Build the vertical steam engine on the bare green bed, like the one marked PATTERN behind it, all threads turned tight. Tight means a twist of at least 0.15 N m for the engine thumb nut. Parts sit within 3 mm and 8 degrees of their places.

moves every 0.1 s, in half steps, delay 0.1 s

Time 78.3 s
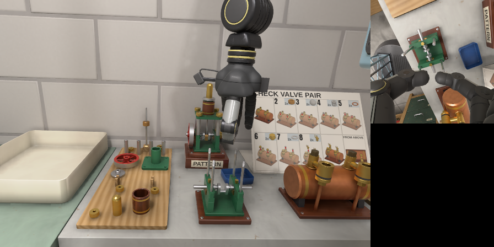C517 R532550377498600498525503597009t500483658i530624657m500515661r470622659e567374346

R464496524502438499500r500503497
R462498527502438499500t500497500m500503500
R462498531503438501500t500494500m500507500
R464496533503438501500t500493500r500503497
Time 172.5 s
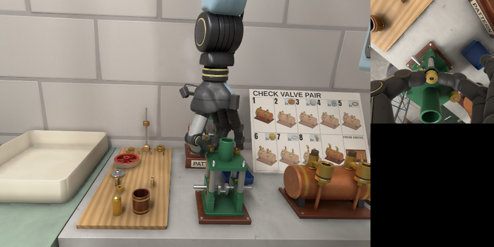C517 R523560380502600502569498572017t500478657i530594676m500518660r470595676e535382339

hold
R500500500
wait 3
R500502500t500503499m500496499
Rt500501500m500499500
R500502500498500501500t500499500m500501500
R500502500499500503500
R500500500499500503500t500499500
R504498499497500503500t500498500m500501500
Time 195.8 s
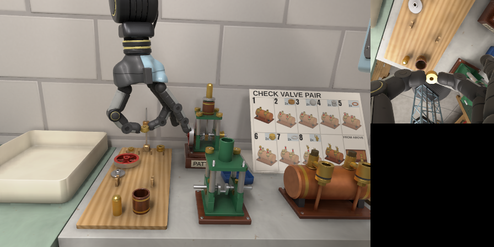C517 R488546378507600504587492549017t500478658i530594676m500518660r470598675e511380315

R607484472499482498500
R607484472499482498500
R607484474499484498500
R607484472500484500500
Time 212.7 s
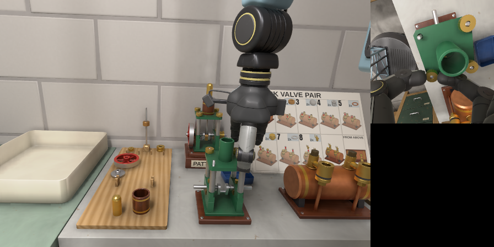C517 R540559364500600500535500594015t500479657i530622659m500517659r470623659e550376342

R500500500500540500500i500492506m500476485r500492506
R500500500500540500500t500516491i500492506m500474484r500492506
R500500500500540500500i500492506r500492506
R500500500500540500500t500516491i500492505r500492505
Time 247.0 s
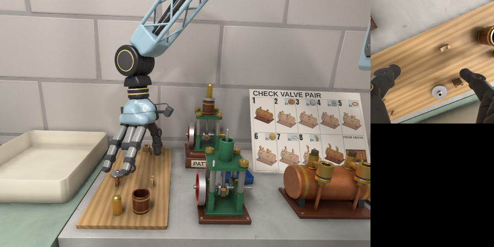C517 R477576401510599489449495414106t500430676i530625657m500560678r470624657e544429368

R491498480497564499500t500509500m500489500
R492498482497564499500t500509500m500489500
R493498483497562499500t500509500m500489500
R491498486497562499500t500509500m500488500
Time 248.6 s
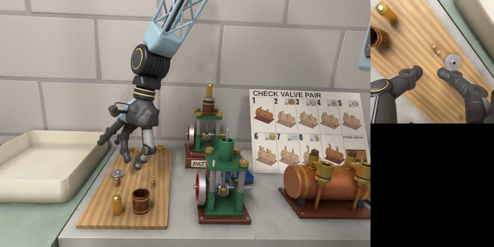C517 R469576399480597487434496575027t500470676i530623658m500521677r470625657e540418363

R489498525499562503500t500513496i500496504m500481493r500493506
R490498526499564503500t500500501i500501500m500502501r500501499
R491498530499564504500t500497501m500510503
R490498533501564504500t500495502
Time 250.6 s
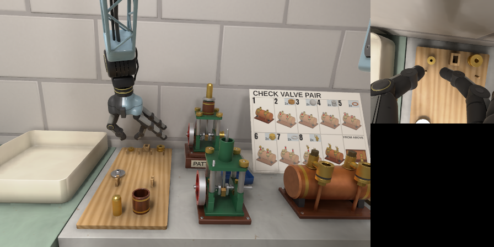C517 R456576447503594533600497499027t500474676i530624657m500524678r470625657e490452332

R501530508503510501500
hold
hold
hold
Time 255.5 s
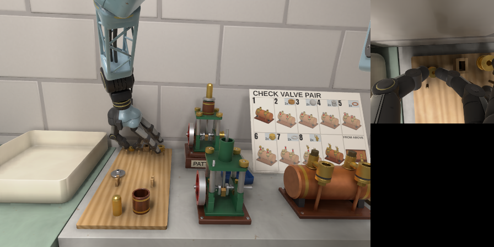C517 R456587449505594534600497493010t500482675i530610668m500515677r470610668e492463334

Rm500497500r500499500
Rt500502500i500498501m500496500
Ri500496502m500495499r500497502
R500500500i500495503r500495503
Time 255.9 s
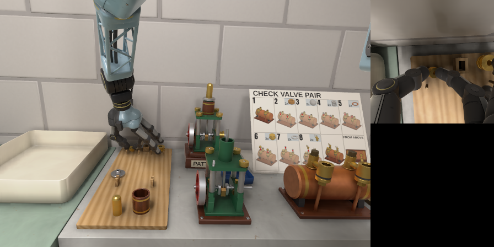C517 R456587449505594534600497493010t500482675i530609669m500515677r470609668e491463334

Ri500495503r500494504
Rt500503499i500496503m500495498r500495503
Ri500497502
Rr500498501
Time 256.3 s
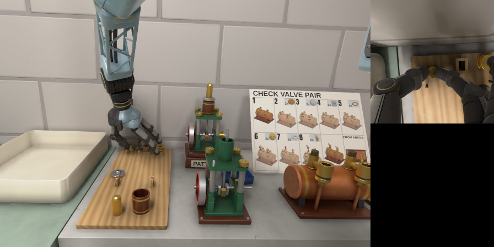C517 R456587449505594534600497493009t500482675i530603672m500515677r470603672e491462334

R500500500
hold
hold
hold
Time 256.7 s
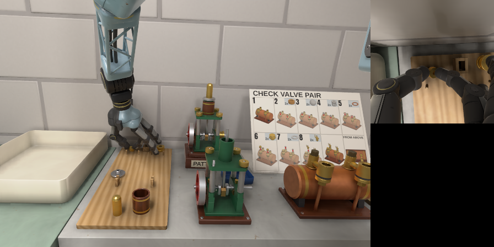C517 R456587449505594534600497493009t500483675i530602673m500515677r470602673e491462334

Rt500502500i500499500m500496499
Rt500501500m500498500
Rt500499500i500501500m500501500
Ri500501500
Rt500499500m500501500
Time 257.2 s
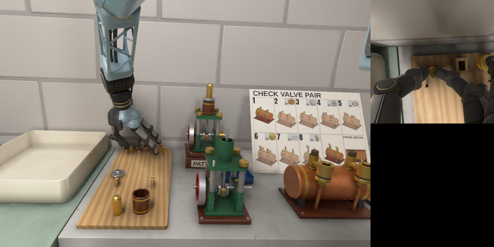C517 R456587449505594534600497493011t500482675i530603673m500516677r470602673e491462334

Rt500498500m500502500
Rt500497500m500503500
Rt500493500i500506496m500508500r500506496
Ri500514491r500514491
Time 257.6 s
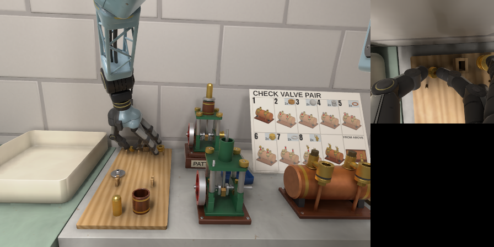C517 R456587449505594534600497493017t500479675i530604672m500519677r470603672e491462334

Ri500516489m500505501r500516490
Rt500497501i500514490r500513491
Ri500509493r500509493
Ri500505496r500505495
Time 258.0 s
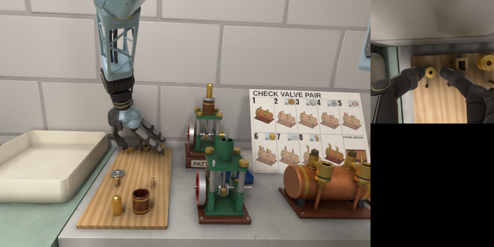C517 R456587449505594534600497493027t500474676i530622659m500524678r470619662e492462334

Ri500502498
Rr500504496
R500498500
R500490500i500503497
R499480498
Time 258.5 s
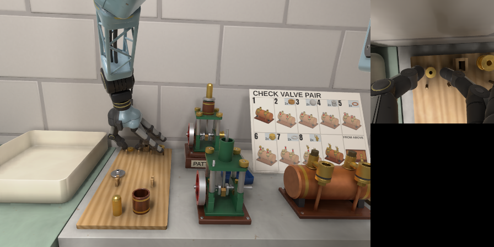C517 R456587449505594534600497493028t500473676i530622660m500524678r470620661e491462334

R499474498i500504496
R502472499
R502482499i500504496
Ri500503497
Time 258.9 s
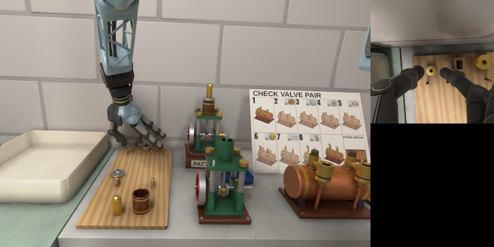C517 R456582449505594534600497493028t500473676i530622660m500524678r470620661e491457333

hold
hold
R522488476496516499500
R542480453491532499500
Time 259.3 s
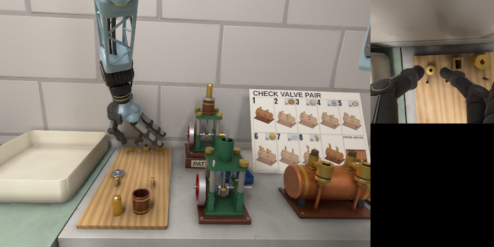C517 R458581448507594532599497489028t500473676i530621660m500524678r470620661e490456332

R542488447489532499500i500503497
R531504460491524499500
R519510479493514498500
R506504492497506499500i500503497
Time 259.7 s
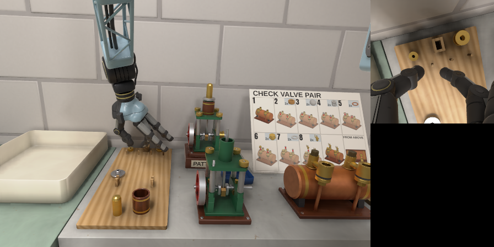C517 R464581439512596525596496472028t500473676i530620661m500524678r470621661e487452329

R501500497
Ri500503497
Ri500503497
Ri500503497
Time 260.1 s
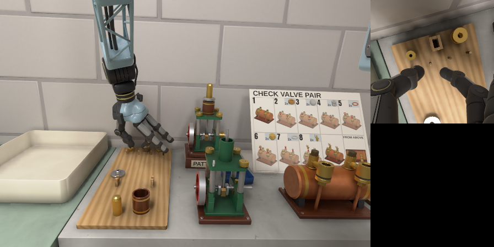C517 R465581439512596525596495471028t500473676i530618663m500524678r470621661e487452329

Rt500497501i500503497m500503501
Rt500481506i500503497m500519505
Rt500457506i500503497m500541505
Rt500442499m500551500r500503497
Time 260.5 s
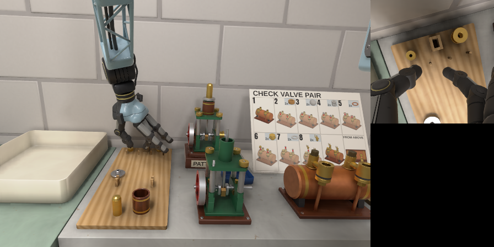C517 R465581439512596525596495471065t500456682i530615665m500544683r470621661e487452329

Rt500451494i500505496m500546495
Rt500471493r500503497
Rt500487495r500503497
Ri500505496r500503497
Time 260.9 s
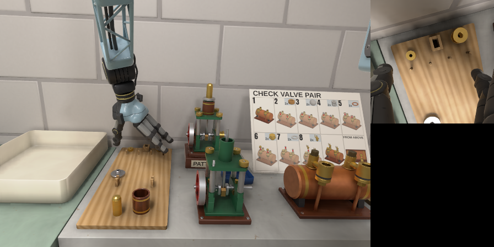C517 R465581439512596525596495471152t500410677i530617663m500589679r470619662e487452329

Ri500505496r500506495
R511498507498508501500i500505496
R529496518492522501500i500505496r500505496
R540494525490530501500r500503497
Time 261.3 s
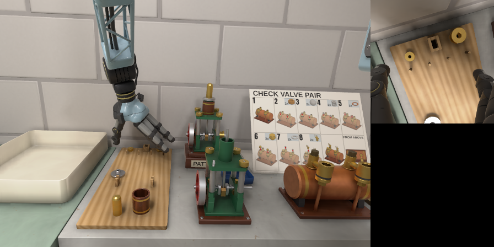C517 R467581440514597522593495465152t500407676i530623659m500590678r470623658e489453331

R540494525490530501500
R526496515494520500500i500502498
R513498506
R503498501498502501500
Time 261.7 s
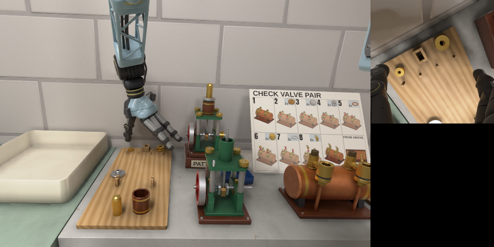C517 R473580444517597515587493451152t500407675i530623659m500590678r470625657e494457337

hold
hold
R497514499503500495500
R497528497503502491500
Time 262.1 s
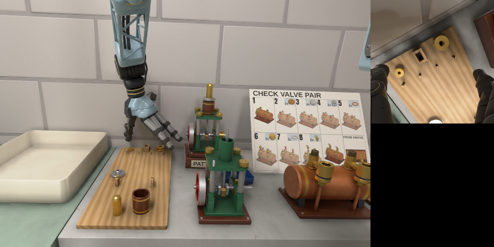C517 R473580444518597515587492451152t500407675i530623659m500590678r470625657e494458337

R498534494
R503526497
R507512489502500499500
R511504482
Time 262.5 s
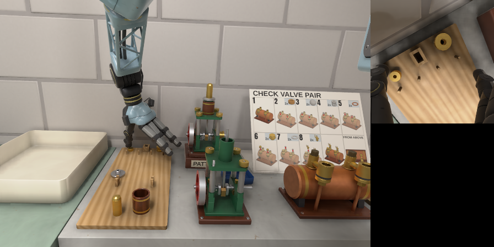C517 R473586443521597516586490450152t500407675i530623659m500590678r470625657e493463336

R509500476
R512500477
R512498479
R510498480
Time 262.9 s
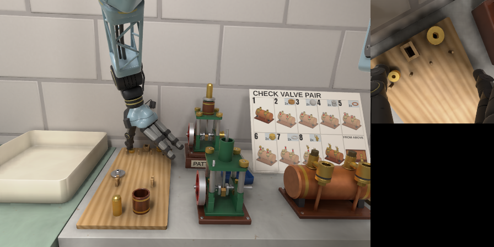C517 R475586438521596516586490450152t500407675i530623659m500590678r470625657e490458332

R506500486
hold
hold
hold
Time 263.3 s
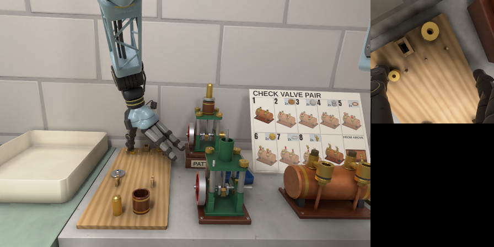C517 R476586437521596516586490450152t500407675i530623659m500590678r470625657e489457331

hold
R506498492
R512498484
R512498479
R512500477
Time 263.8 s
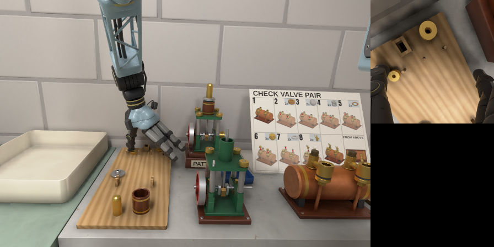C517 R477586434521596516586490450152t500407675i530623659m500590678r470625657e488454330

R512500479
R512498479e488488481
R512496479
R514498479
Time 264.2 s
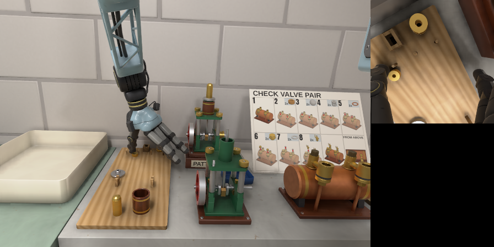C517 R480586430521596516586490450152t500407675i530623659m500590678r470625657e485451326

R512498479
R513500481
R507498489
R504500494
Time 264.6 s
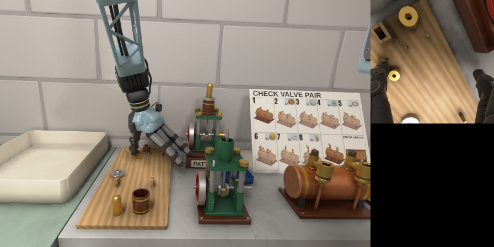C517 R482586426521596516586490450152t500407675i530623659m500590678r470625657e484448324

hold
hold
R501498502
R501496502
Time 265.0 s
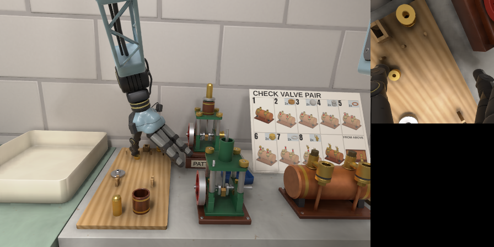C517 R482586426521596516586490450152t500407675i530623659m500590678r470625657e484448324

hold
hold
R502498499
R502494499t500503501i500502498m500499500
R502472499t500506501m500496500
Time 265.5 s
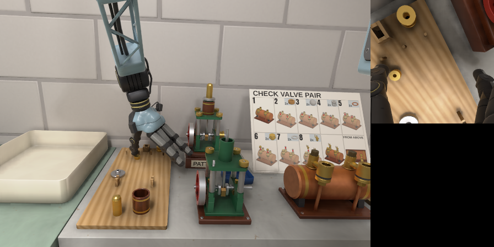C517 R482585426521596516586490450152t500407675i530623659m500590678r470625657e484448324

R500448500t500509500m500492499
R500434500t500510500m500491500
R501434497t500510499m500490499
R500434500t500509500m500490500
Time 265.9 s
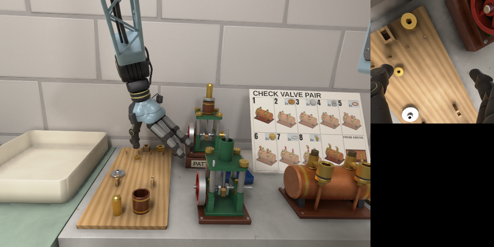C517 R482575426521596516586490450139t500418676i530622660m500580678r470625657e484438322

R499436498t500507500m500490500
R500436500t500506500m500490500
R502434499t500506500m500489500
R502434499t500507500m500489500
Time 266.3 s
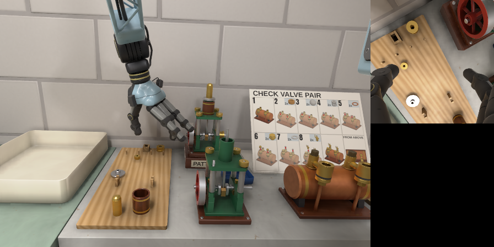C517 R482561426521596516586490450117t500427676i530622660m500567678r470625657e485429319

R499440498498498501500t500508500m500489500
R490470489494490502500t500508499m500489500
R479504481491482505500t500508499m500489500
R471530482489478506500t500509500m500489495
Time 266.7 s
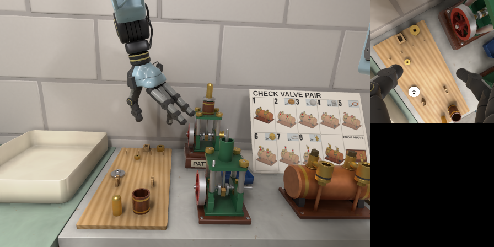C517 R480553424518597514589490456092t500436676i530622660m500551678r470625657e487422319

R469538489487476506500t500509500m500488490
R470544499487474506500t500509500m500489486
R470542512487474506500t500509500m500490487
R471540522487476504500t500509498m500491492
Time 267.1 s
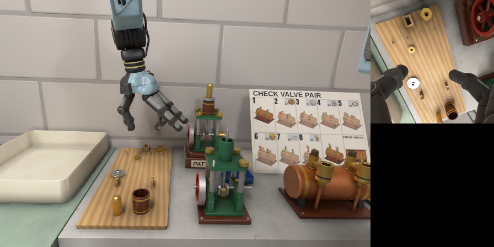C517 R474561423513599509595490472069t500445676i530622660m500537666r470625657e490427326

R472538532487478504500t500510492m500491496
R474534538489480504500t500511487
R477532539491482505500t500511484m500495499
R483534531493486504500t500510489m500497500
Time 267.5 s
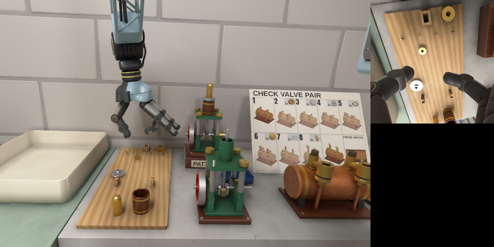C517 R468568429511599502599490488045t500459667i530622660m500527660r470625657e495439336

R490538520495492504500t500509494
R495540510t500507498
R497538503t500506500
R500536500t500494503i500502498m500498499r500499501
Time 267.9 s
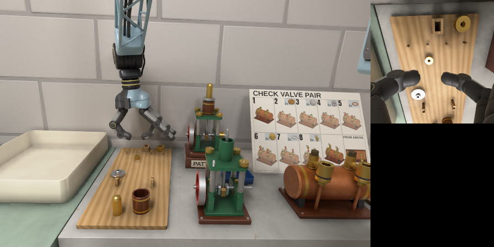C517 R466576433509600499599491494032t500469657i530622660m500525660r470625657e498449341

R502538499500500500500t500503501i500504496m500500501r500500501e499536503
R502538499t500503500m500501500
R500534500m500501500
R500522500
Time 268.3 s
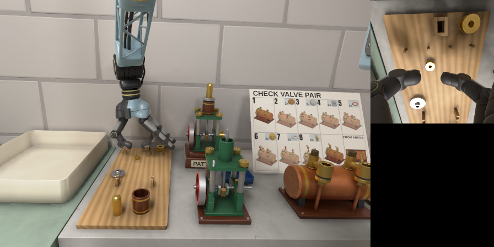C517 R466584433509600499599491494031t500471658i530622660m500525660r470624657e498456342

Rr500501499
R500498500
hold
hold
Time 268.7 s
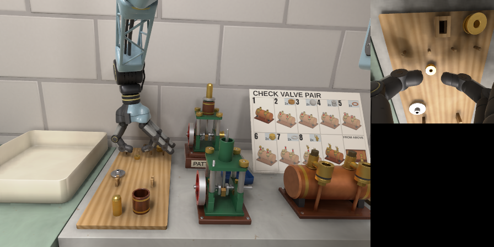C517 R466586433509600499599491494029t500472658i530622660m500525660r470624658e499457342

hold
R502516499
R501532497500498500500t500501500i500503497m500499500
R503538497t500505500m500495500
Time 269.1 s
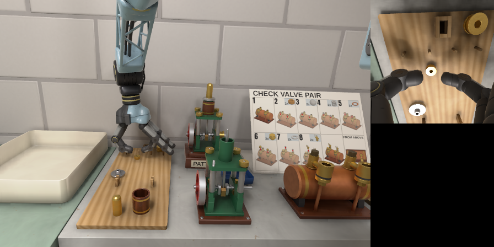C517 R466589433509600499599491494029t500473658i530622660m500525660r470623658e499460343

R500530500t500508500m500492500
R500516500t500503500m500499500
Rt500501499i500502498m500498499r500499500
R502504499t500502498i500499501m500495497r500496503
